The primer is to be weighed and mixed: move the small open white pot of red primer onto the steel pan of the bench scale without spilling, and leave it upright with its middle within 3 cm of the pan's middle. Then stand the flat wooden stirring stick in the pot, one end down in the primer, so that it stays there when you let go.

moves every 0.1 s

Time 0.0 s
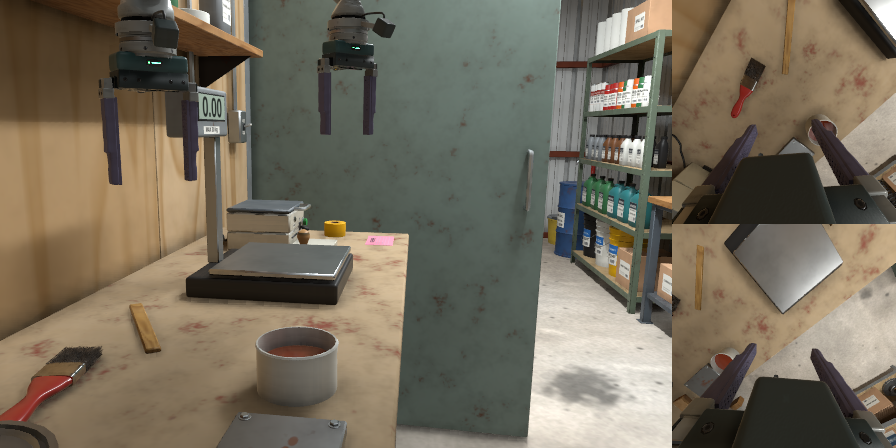C510 R503501483500600500580500559080e556426488 L442515416500600500580500560080e478438376

L500500500500500500495
L502497500501501501500
L505493500503502502483
L510485499507504503500
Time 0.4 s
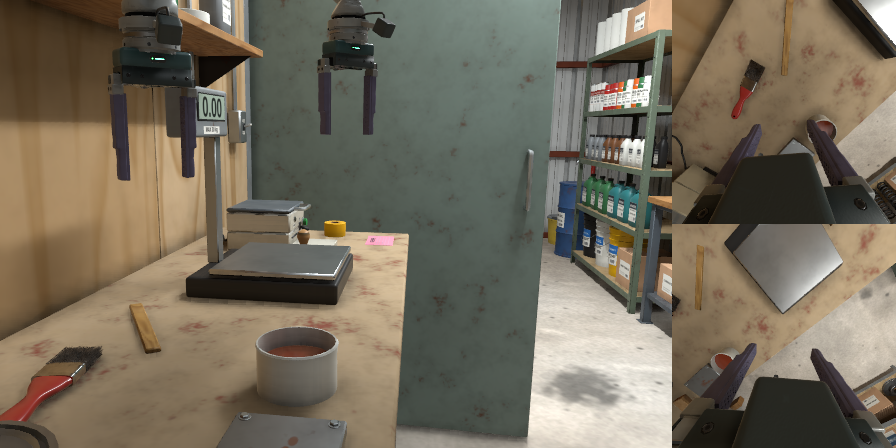C510 R503501483500600500580500559080e556426488 L444514416498600503581500558063e478437374

L515477498511506504500
L519474499512507505489
L520476501512507504500e506467469
L519480502511507504500e514482473
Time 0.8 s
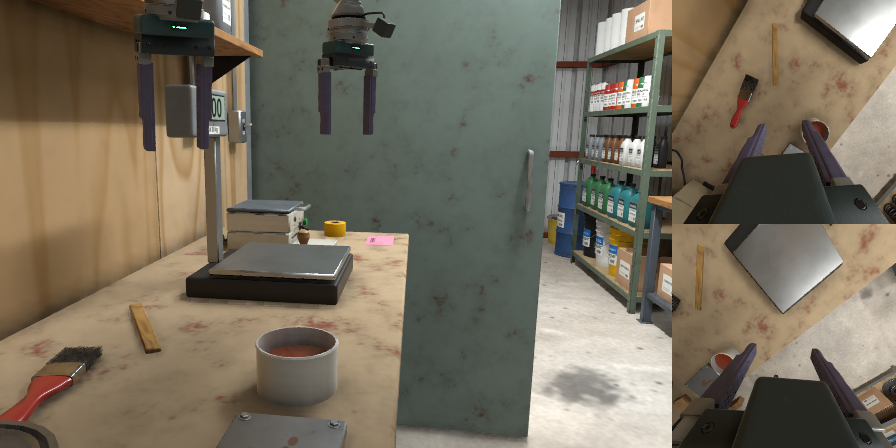C510 R503501483500600500580500559080e556426488 L451504416493598519586497550052e480425361

L519481499511507504491e527498472
L521481496513508505500e543512469
L523482493514509506494e555518470
L524486492515509507500e559517475
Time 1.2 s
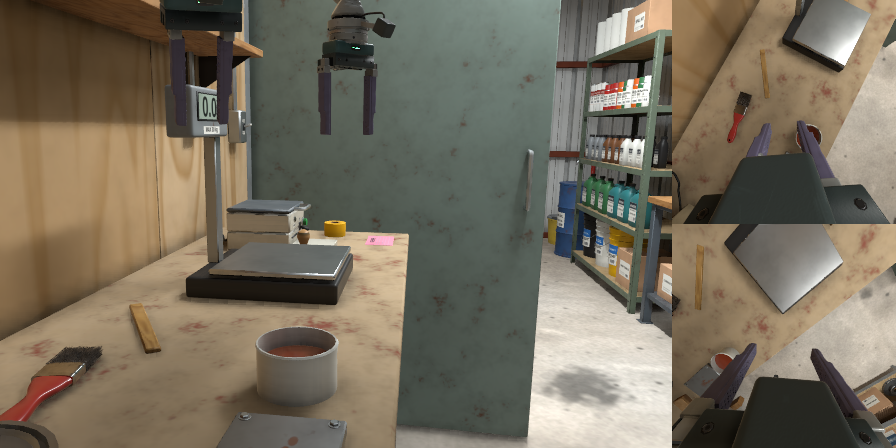C510 R503501483500600500580500559080e556426488 L459497414488592537592496540037e494428349

L524492491515509507497e559514482
L524497490515509506500e558510487
L525502488515509506500e556508493
L525506488515509507500e552508499
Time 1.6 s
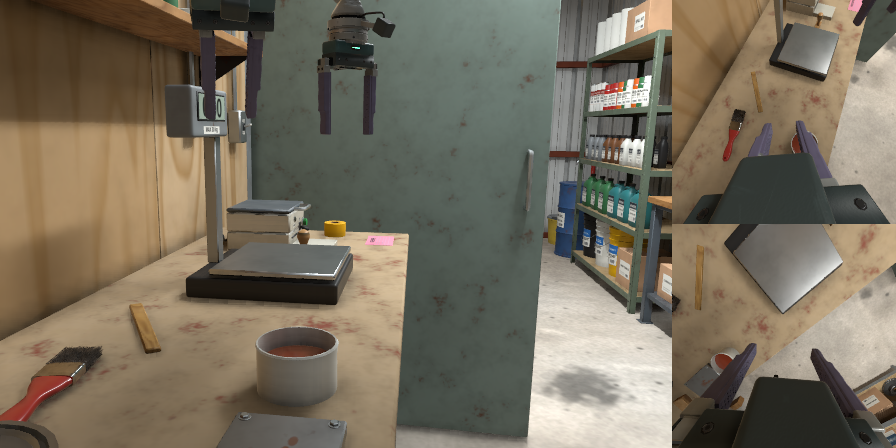C510 R503501483500600500580500559080e556426487 L468495410486582556596497528034e516432344

L522508488513507506500e543508503
L515507492509505505500e530508506
L509504495505504503500e517506505
Le507503503
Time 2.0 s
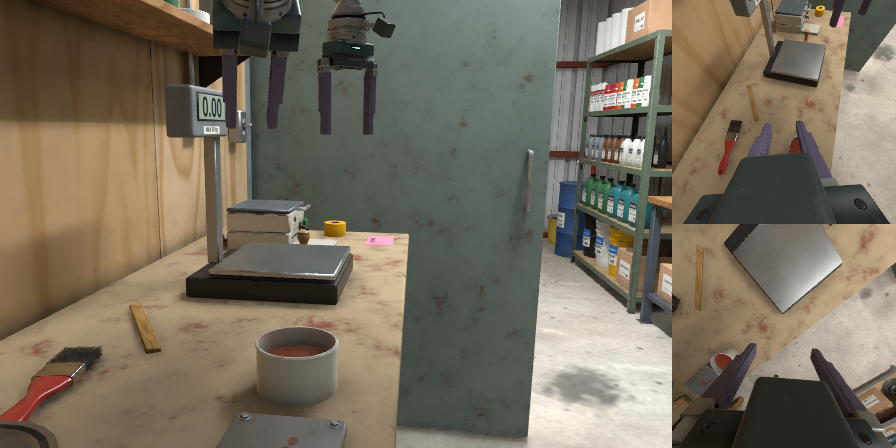C510 R503501483500600500580500559080e556426488 L474498407486574566598500521034e529434345

L501501499501501500500
hold
hold
hold
R500503500e500503500 L500502500e500502499
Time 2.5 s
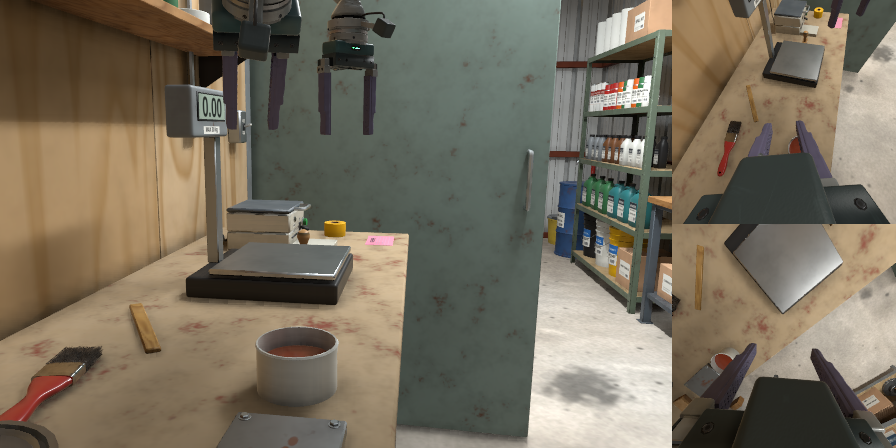C510 R503501483500600500580500559080e556426487 L474498407486574566598500521034e530435346

R500507500e500508500 L500507500e500507499
R500513500e500513500 L500513500e500513499
R500518500e500518500 L500519500e500518500
R500523500e500522499 L500524500e500522500
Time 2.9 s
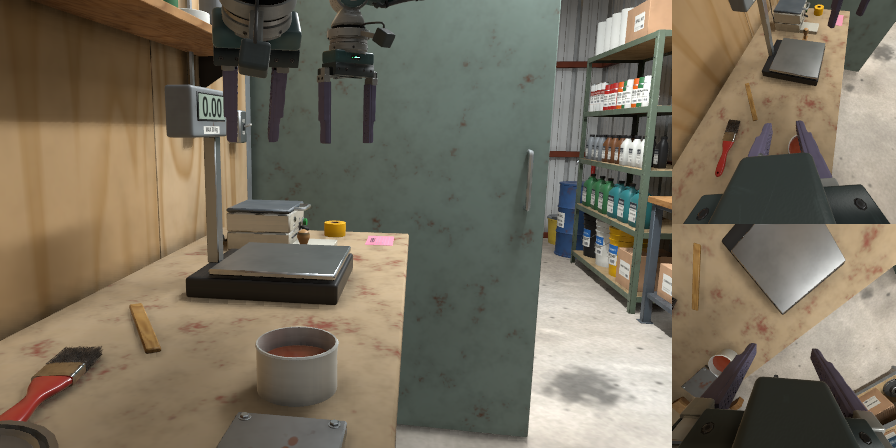C510 R503506483500600500580500559080e556431487 L474503407486574566598500521034e530439346

R500528500e499525497 L500527500e500525501
R500528500e499525498 L500527500e500525501
R500525500e500524499 L500525500e500524500
R499522500e500523500 L500523500e500523500
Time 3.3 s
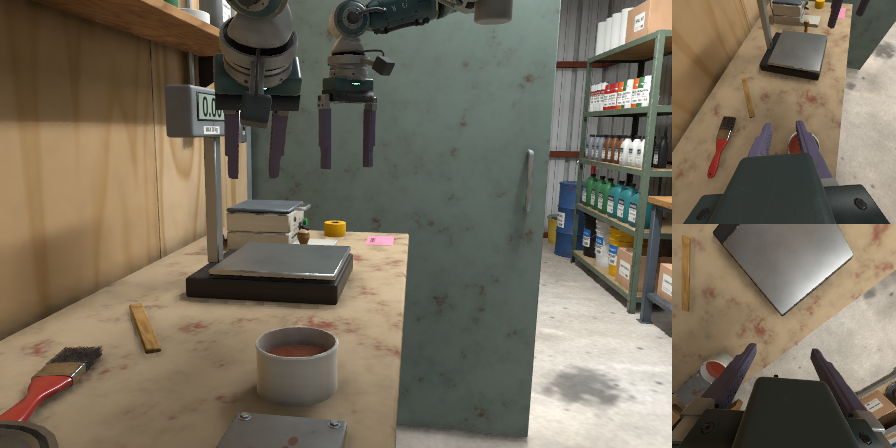C510 R503517483500600500580500560080e556440487 L474513407486574566598500521034e530449346

R500522500e500523500 L500523500e500523500
R500522500e500522500 L500522500e501522500
R500523500e500522500 L500522500e500522500
R500522500e500523500 L500522500e500522500
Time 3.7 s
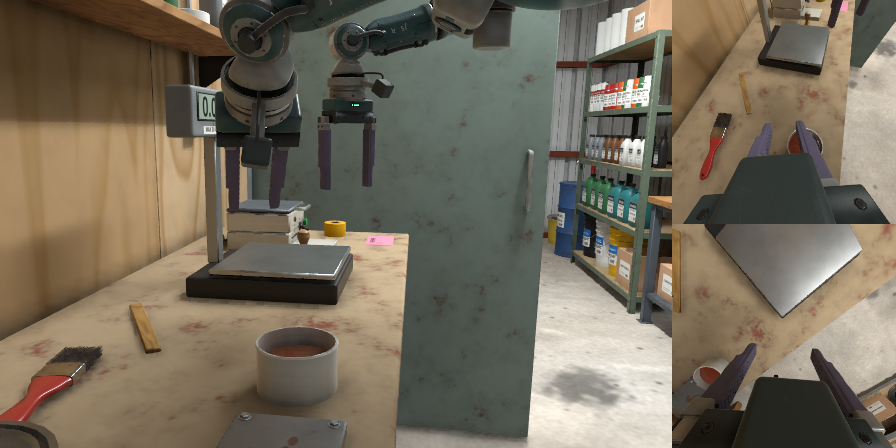C510 R503525483500600500580500559080e556449487 L474522407486574566598500521034e530458346

R500521500e500522501 L500521500e500522500
R500522500e500522500 L500522500e500522500
R500522500e500522500 L500522500e500522500
R500523499e500522500 L500523500e500522500
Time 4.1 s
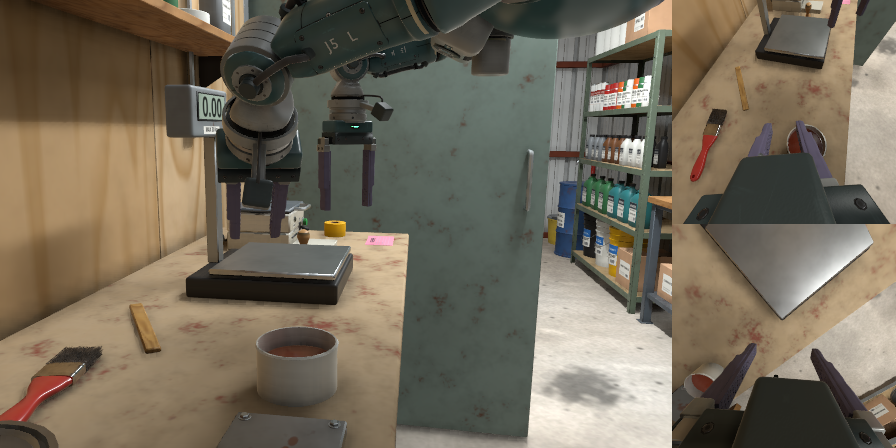C510 R503534483500600500580500559080e556458487 L474530407486574566598500521034e530466346

R500523500e500523500 L500523500e500523500
R500523500e500523500 L500523500e500523500
R500522500e500523500 L500522500e500522500
R500521500e500522500 L500521500e500521500
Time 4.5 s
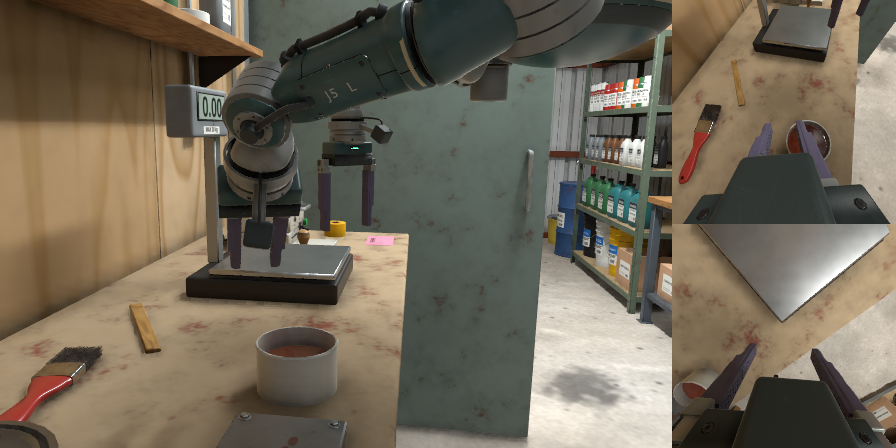C510 R503543483500600500580500559080e556466487 L474539407486574566598500521034e530475346

R500521500e500521501 L500521500e500521499
R500521500e500522501 L500521500e500522499
R500523500e500523500 L500523500e500523500
R500523500e500523500 L500523500e500523500
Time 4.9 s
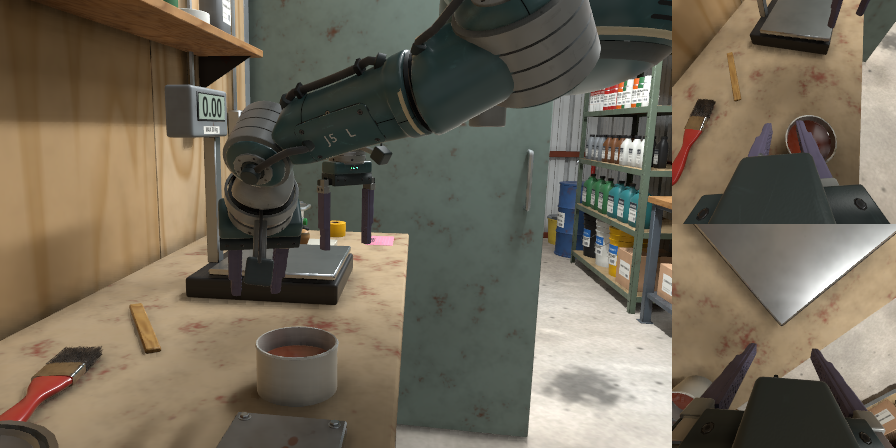C510 R503551483500600500580500559080e556475487 L474548407486574566598500521034e530484346

R500520500e500521502 L500520500e501521499
R500514500e501517503 L500513500e501517498
R500507500e501510503 L500507500e501510499
hold
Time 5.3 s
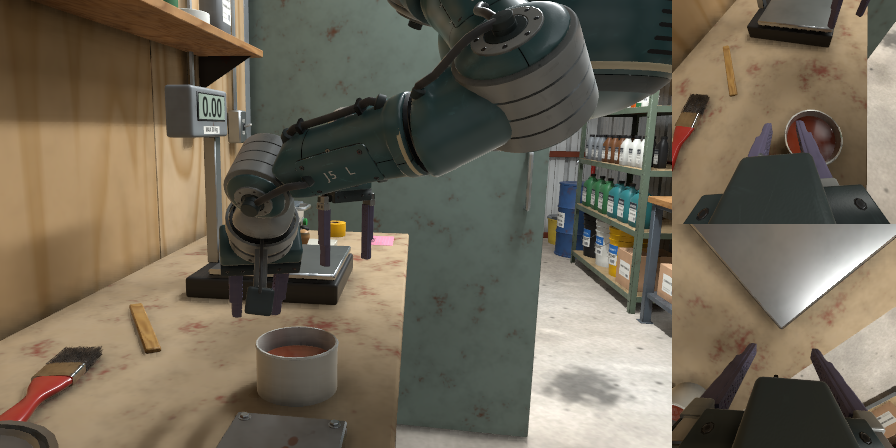C510 R503557483500600500580500559080e556482488 L474553407486574566598500521034e530490346

hold
R500501500
hold
hold
L500507500e503508505
